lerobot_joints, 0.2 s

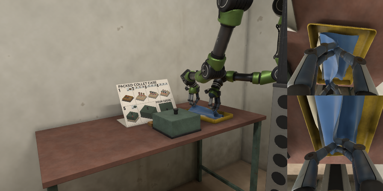R joints -24 -8 100 38 -78 107, 383 -15 73, 1 1 -100, 5 -100 -1, 0, tips 0 -6 143, 12 7 145, -12 7 145. L joints -19 21 64 39 -74 103, 567 -13 73, 0 0 -100, 2 -100 0, 0, tips 0 7 143, 12 -7 145, -12 -7 145. Torso joints 804. Base. Camera -560 1106 474, 84 -50 -20, -52 -85 -4
{"right_j1.pos": -23.8, "right_j2.pos": -7.6, "right_j3.pos": 100.1, "right_j4.pos": 38.1, "right_j5.pos": -78.2, "right_j6.pos": 107.4, "right_grip.pos": 0, "right_thumb_x.pos": 0.0, "right_thumb_y.pos": -5.5, "right_thumb_z.pos": 142.8, "right_index_x.pos": 11.5, "right_index_y.pos": 6.7, "right_index_z.pos": 145.2, "right_middle_x.pos": -11.5, "right_middle_y.pos": 7.3, "right_middle_z.pos": 144.9, "left_j1.pos": -18.6, "left_j2.pos": 21.3, "left_j3.pos": 64.4, "left_j4.pos": 39.0, "left_j5.pos": -74.0, "left_j6.pos": 102.5, "left_grip.pos": 0, "left_thumb_x.pos": 0.0, "left_thumb_y.pos": 6.7, "left_thumb_z.pos": 143.1, "left_index_x.pos": 11.5, "left_index_y.pos": -6.9, "left_index_z.pos": 145.0, "left_middle_x.pos": -11.5, "left_middle_y.pos": -7.4, "left_middle_z.pos": 145.0, "t1.pos": 804.1, "forward.pos": 0.0, "left.pos": 0.0, "turn_left.pos": 0.0}

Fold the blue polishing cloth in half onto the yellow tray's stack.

{"right_j1.pos": -23.4, "right_j2.pos": -8.1, "right_j3.pos": 100.4, "right_j4.pos": 38.2, "right_j5.pos": -78.4, "right_j6.pos": 107.0, "right_grip.pos": 0, "right_thumb_x.pos": 0.0, "right_thumb_y.pos": 1.0, "right_thumb_z.pos": 139.7, "right_index_x.pos": 11.5, "right_index_y.pos": 1.6, "right_index_z.pos": 142.6, "right_middle_x.pos": -11.5, "right_middle_y.pos": 1.5, "right_middle_z.pos": 142.5, "left_j1.pos": -19.1, "left_j2.pos": 21.6, "left_j3.pos": 63.9, "left_j4.pos": 39.0, "left_j5.pos": -73.5, "left_j6.pos": 102.7, "left_grip.pos": 0, "left_thumb_x.pos": 0.0, "left_thumb_y.pos": 2.1, "left_thumb_z.pos": 140.8, "left_index_x.pos": 11.5, "left_index_y.pos": -2.4, "left_index_z.pos": 143.2, "left_middle_x.pos": -11.5, "left_middle_y.pos": -3.3, "left_middle_z.pos": 143.5, "t1.pos": 804.1, "forward.pos": 0.0, "left.pos": 0.0, "turn_left.pos": 0.0}
